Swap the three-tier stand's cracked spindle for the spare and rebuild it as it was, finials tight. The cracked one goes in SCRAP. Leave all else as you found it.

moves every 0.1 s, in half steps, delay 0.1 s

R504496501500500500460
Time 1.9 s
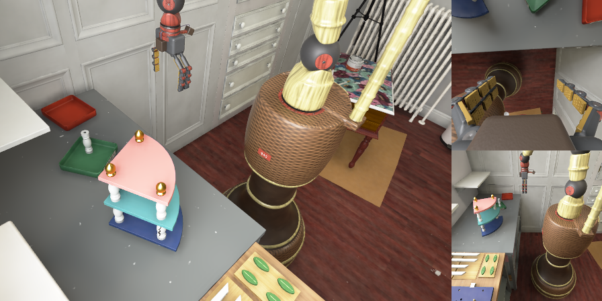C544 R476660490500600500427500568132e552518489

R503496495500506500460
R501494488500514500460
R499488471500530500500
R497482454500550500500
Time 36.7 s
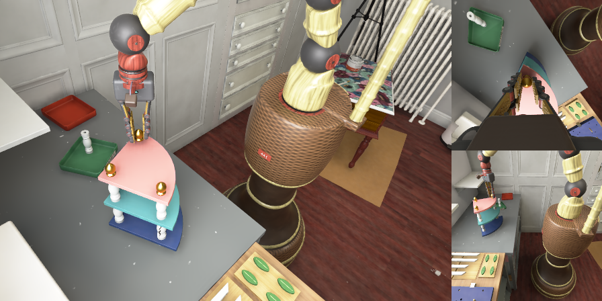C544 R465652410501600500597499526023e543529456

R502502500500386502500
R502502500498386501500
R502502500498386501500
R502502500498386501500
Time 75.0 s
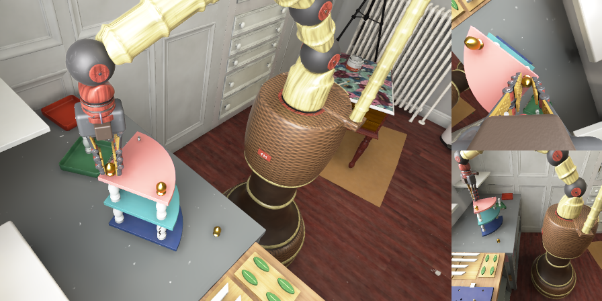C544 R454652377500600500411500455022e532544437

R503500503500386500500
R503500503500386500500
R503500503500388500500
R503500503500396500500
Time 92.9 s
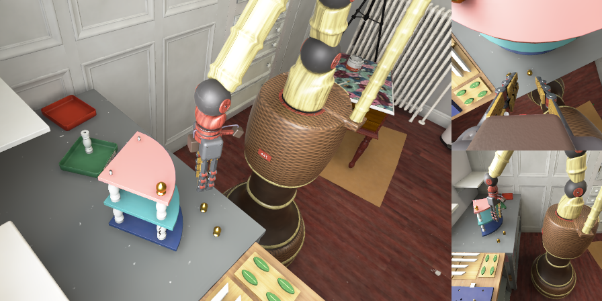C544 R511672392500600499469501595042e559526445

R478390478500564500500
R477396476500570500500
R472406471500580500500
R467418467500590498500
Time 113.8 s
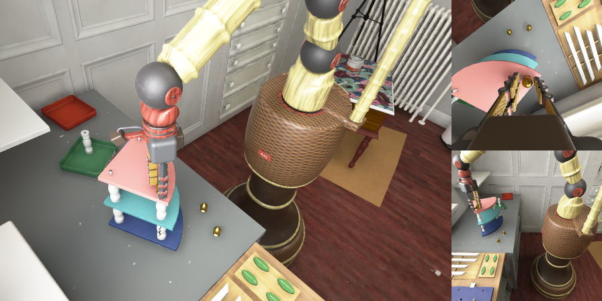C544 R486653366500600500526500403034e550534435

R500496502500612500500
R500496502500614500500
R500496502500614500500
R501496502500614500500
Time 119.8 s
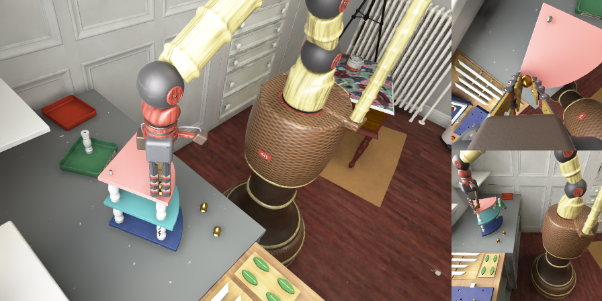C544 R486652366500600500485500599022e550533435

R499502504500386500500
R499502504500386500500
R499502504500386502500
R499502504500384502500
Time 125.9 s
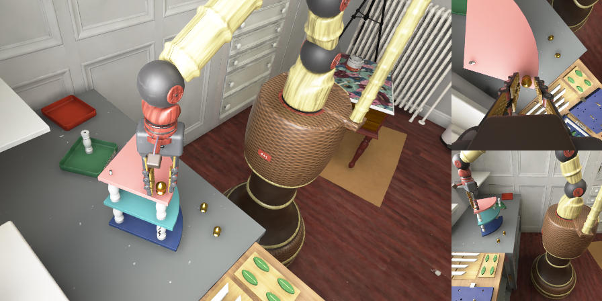C544 R486652366499600500600501495034e551533436

R500496502500542500500
R501496502500520502500
hold
hold
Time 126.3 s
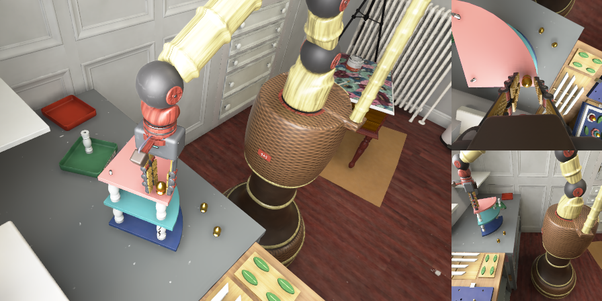C544 R486652366499600500595501469034e550534436

Re487502487
hold
hold
hold
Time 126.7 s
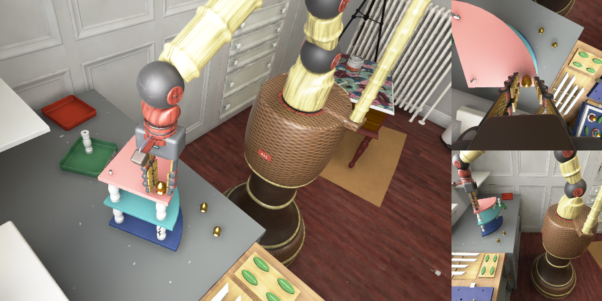C544 R486652366499600500595501470034e550533435

R501496504500500500466
hold
R500496502
hold
hold
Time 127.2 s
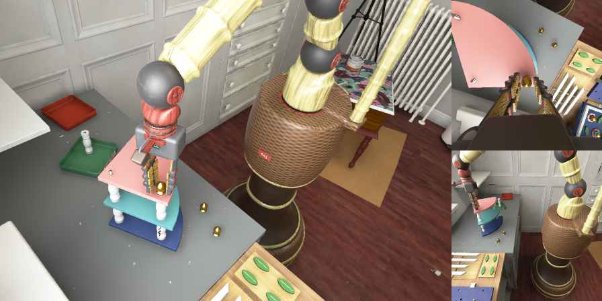C544 R486652366499600500595501470029e550533435

hold
R499496504
hold
hold
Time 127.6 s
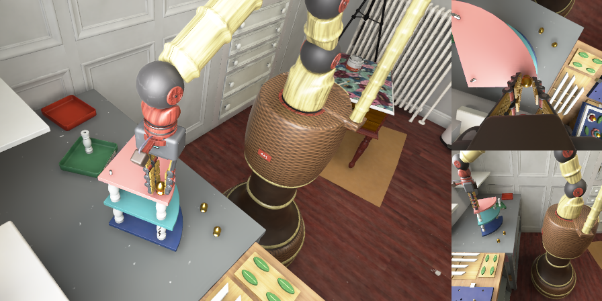C544 R486652366499600500595501470023e550533435

hold
hold
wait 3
R499498504498492500500
R499498504498478500500
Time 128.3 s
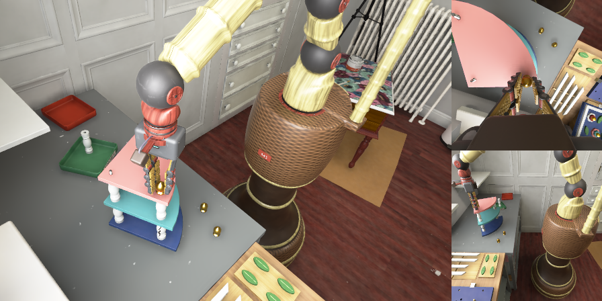C544 R486652366500600500595500470022e550533435

R499500504500454500500
R499502504500424500500
R499502504500402500500
R499502504500390500500
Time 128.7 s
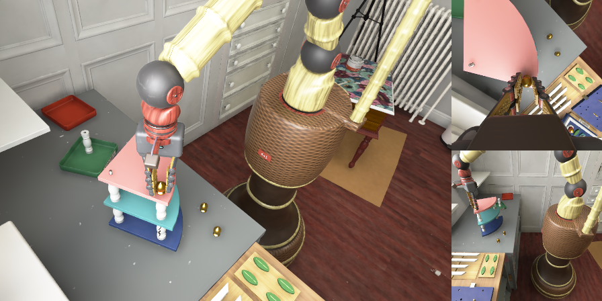C544 R486652366500600500600500507022e550533435

R499502504500386500500
R497502503500386500500
R497502503500386500500
R497502503500386502500
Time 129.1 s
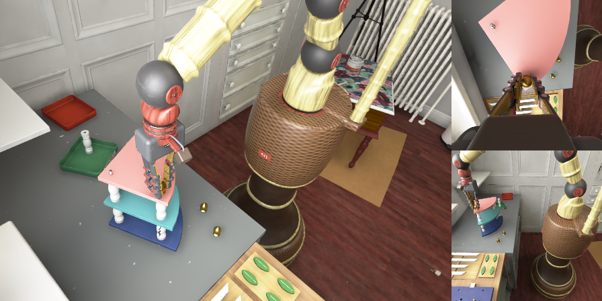C544 R486652366500600500567500575022e550533435

R499502504500384502500
R499502504500384502500
R499502504500386502500
R499502504500386502500
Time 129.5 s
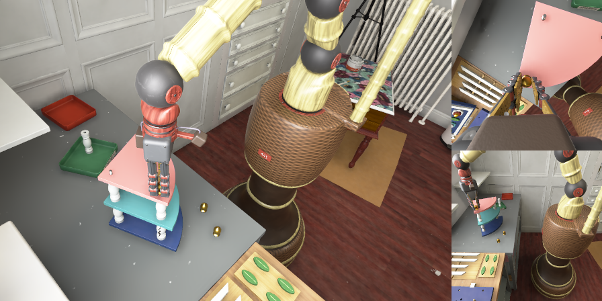C544 R486652366500600500494500600022e550534435

R499502504500386502500
R499502504500384502500
R499502504500384502500
R499502504500386502500
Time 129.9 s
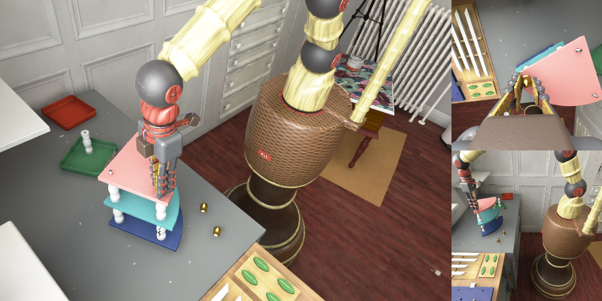C544 R486652366500600499425500567022e550534435

R499502504500386502500
R499502504501386502500
R499500504501384502500
R499500504500384502500
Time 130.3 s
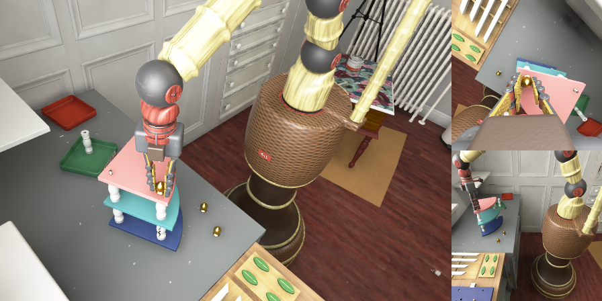C544 R486652366500600500400500495022e550534435

R501498504500386500500
R501498504500386500500
R501496502500386502500
R501494502500386502500
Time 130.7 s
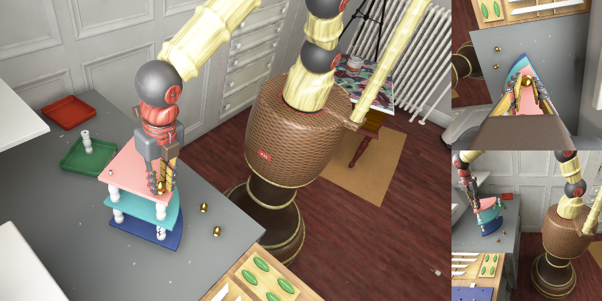C544 R486652366500600500433500425022e550534435

R501492502500386502500
R501490502500386500500
R501488504500392500500
R499490504500404500500
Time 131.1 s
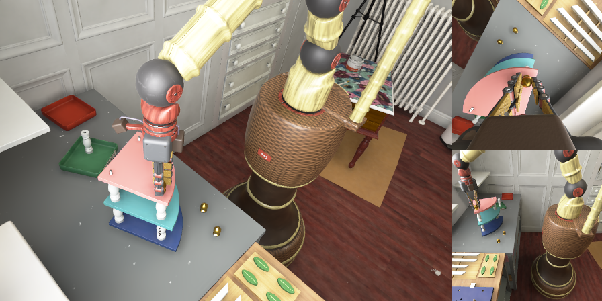C544 R486651366500600500506500400022e550533436

R499492504500424500500
R500494502500446500500
R501494502500470500500
hold
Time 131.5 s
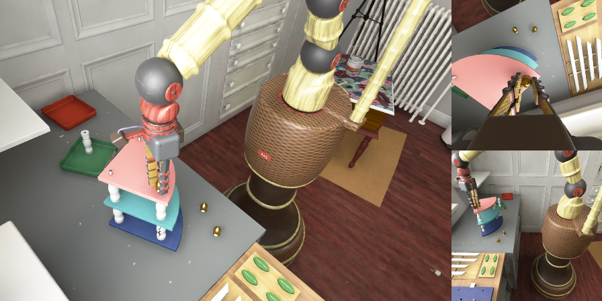C544 R486650366500600500551500414022e550533436

R501496504498498500500
hold
hold
R500486502
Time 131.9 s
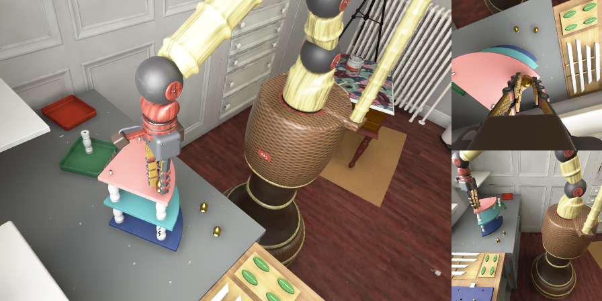C544 R486650366500600500553500415022e551533436

R501476502
R505462503500510500500
R511458505500522500500
R520466503500542500500
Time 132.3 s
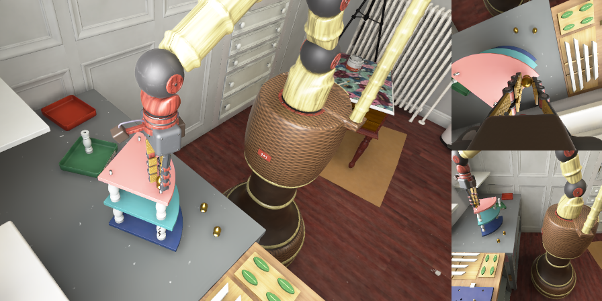C544 R487646366500600500550500413022e552532437

R529482501500562500500
R537494499500584500500
R544496498500600498500
R548498499500608498500
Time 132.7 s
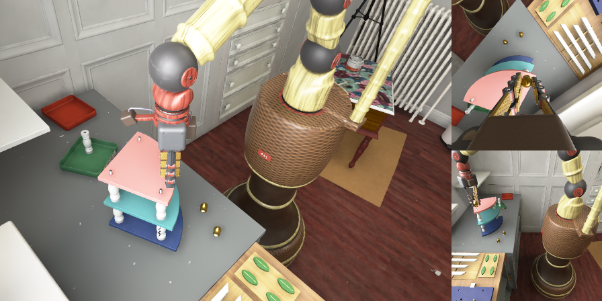C544 R492643365499600500505500400022e555529439

R549502500500610498500
R549514501500610498500
R548528499500610500500
R545552501500604498500
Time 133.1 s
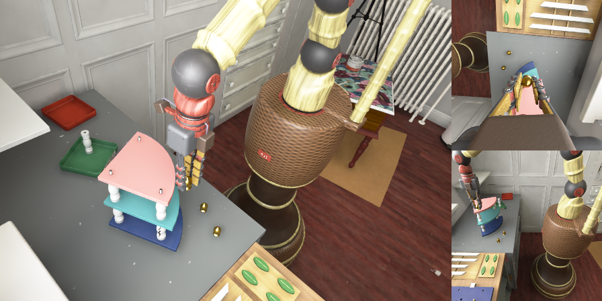C544 R502645365500600500435500424022e560526439

R541570500500598498500
R537588501499584498500
R531598499498574500500
R529602501500564500500
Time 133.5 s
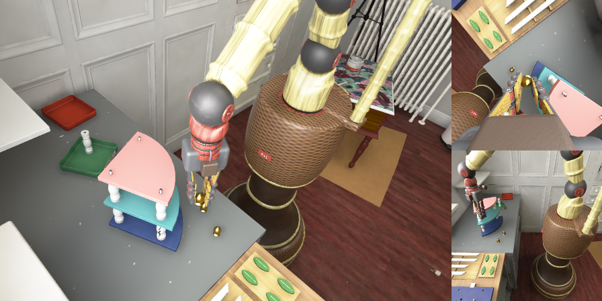C544 R510660364500600500403500478022e561529436

R527604500500560500500
R524604502500556500500
R524606502498556500500
R524604502498554501500
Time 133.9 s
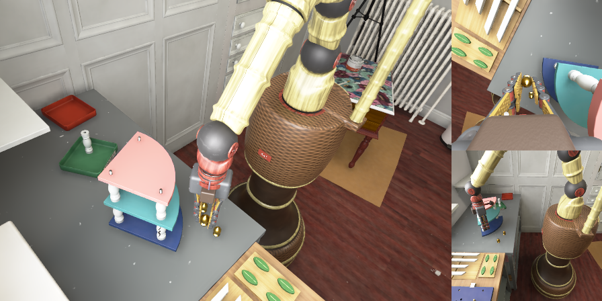C544 R516682364500600501402500519022e558538428

R522602501498552501500
R518594502500542500500
R512584501498530500500
R506568501
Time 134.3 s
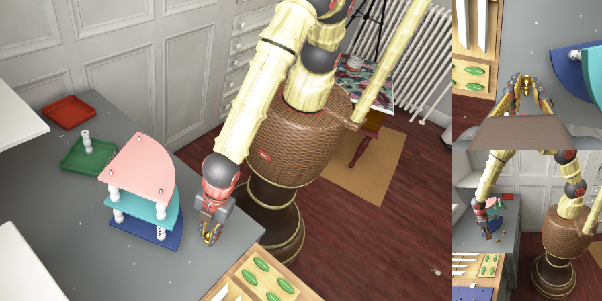C544 R520702363500600501413500550022e555549420

R503552503498506501500
R500532502
R501520502500500500500
R500506502
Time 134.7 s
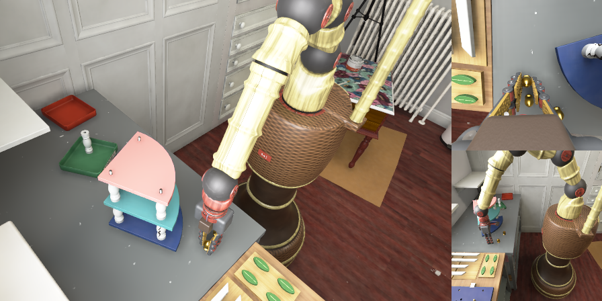C544 R521713363500600500416500554022e553556416

hold
hold
R500498502500500500520
hold
hold
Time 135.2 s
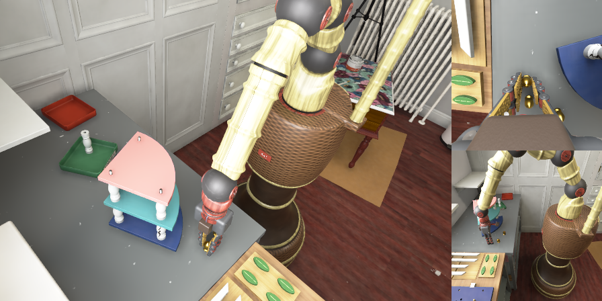C544 R521714363500600500415500553022e553557415

hold
hold
hold
hold
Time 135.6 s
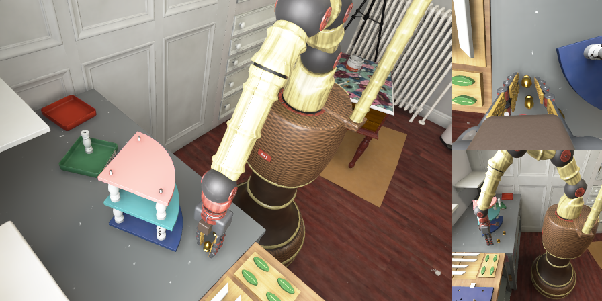C544 R520714363500600500415500553042e553557415

hold
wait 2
R501488504
R501474504
R500452502
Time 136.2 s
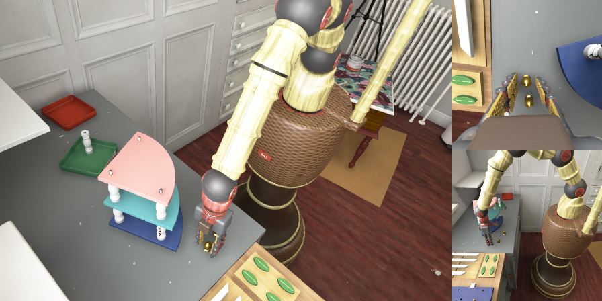C544 R521713363500600500415500553043e553557415

R500436502498500501500
R498428508495494505500
R494430517487486509500
R487440528479476518500
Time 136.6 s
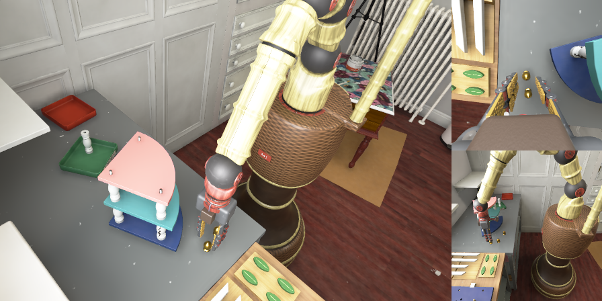C544 R520703364498600498415500552043e556549420

R481450537471466526500
R475454543466458537500
R475454545465456545500
R478456542470460546500
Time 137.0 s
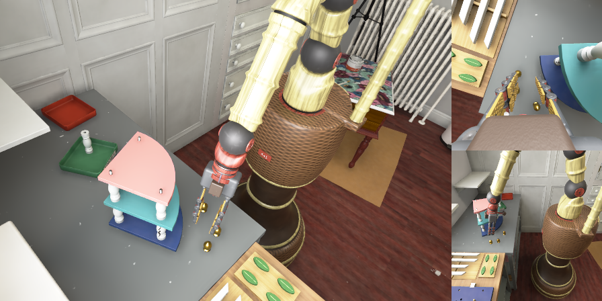C544 R516691371481595474405489530043e561537433

R480460539475464545500
R474460541480468551500
R475458545480468557500
R472452547480470565500
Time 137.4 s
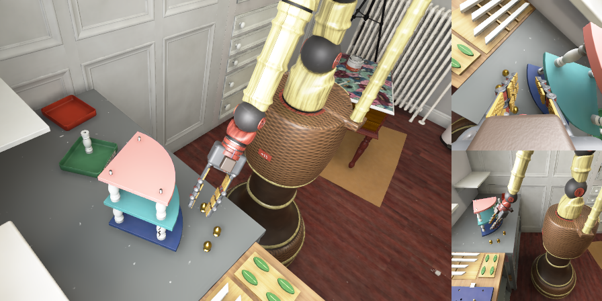C544 R512683378461579452408461510043e566534446

R474450549483472570500
R474450549489484573500
R475452545493500572500
R477456544498516569500
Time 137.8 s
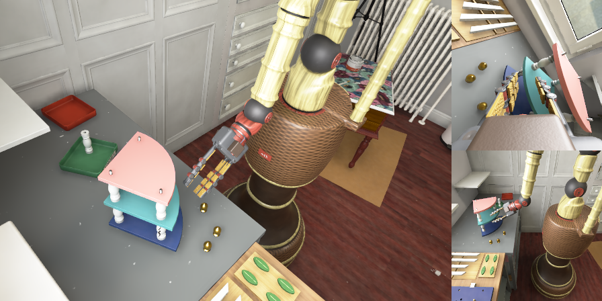C544 R507673388440549437435424502043e567537452

R478458542505526567500
R482460541508530562500
R483464537511528556500
R484470531511520548500
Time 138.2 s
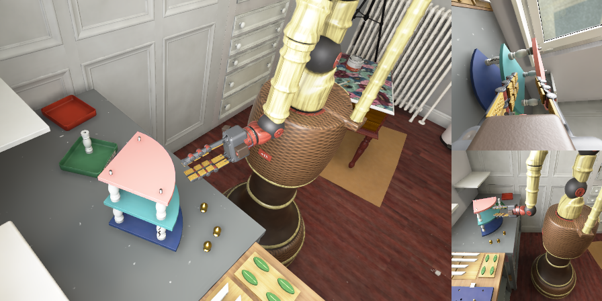C544 R503666395418522447471405506043e569547445

R482476524510512537500
R480482514506506526500
R481490504
R486494497501502504500
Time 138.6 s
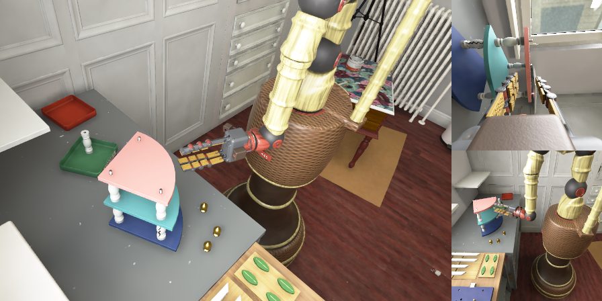C544 R500661400410501457499400500043e568556439

Re474502463
Re475500465
R500500502e481502477
Re490504489
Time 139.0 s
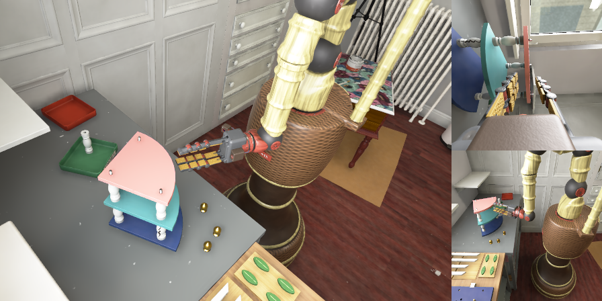C544 R498661399410500457500400500043e565556436

R499496504
hold
hold
hold
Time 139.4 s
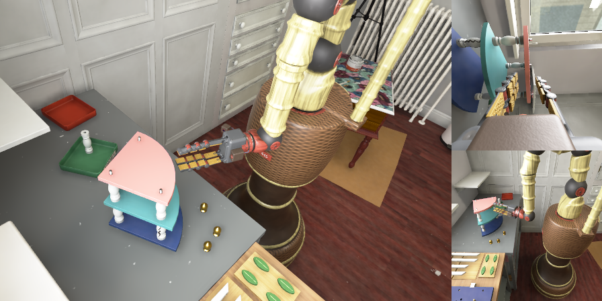C544 R498661399410500457500400500043e564556435

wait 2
R494496501500498500500
R487494495
R474492490
R465492483500498502500
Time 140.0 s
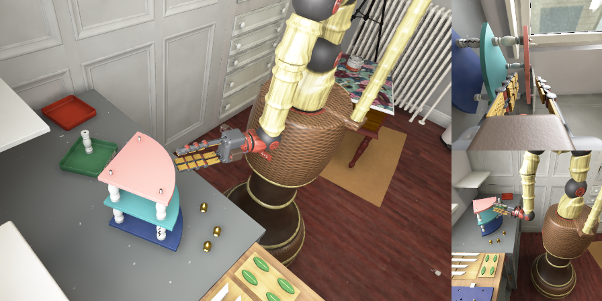C544 R497660398410500456500400500043e564556435

R463494483
R466496486
R477496492
R486496497
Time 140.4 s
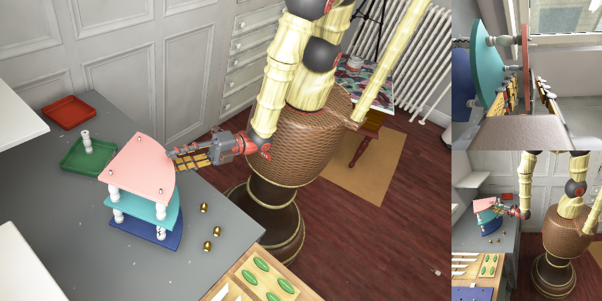C544 R490660394410500456501400500043e560557436

R494496501
hold
hold
hold
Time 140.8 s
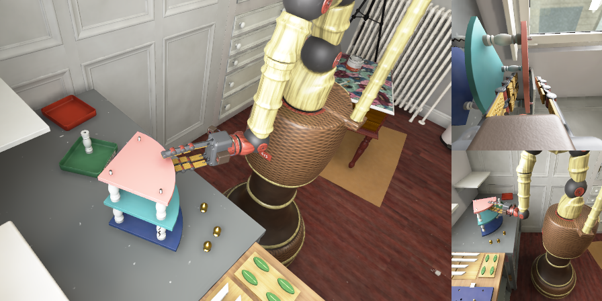C544 R488660394410500456500400500043e559557436

R501498502498500500460
R501498502498500500460
R500498502500500500460
hold
R499496504500500500461
